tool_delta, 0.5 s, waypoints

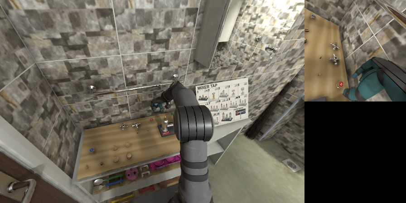R 26 512 544, 0 100 0, -86 0 51, 18, tips 13 17 104, 13 59 105, 5 37 62. Camera 668, 0 63 78, 100 0 0

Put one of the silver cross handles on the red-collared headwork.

R567608561499500486501t500500500i500503500m500500501
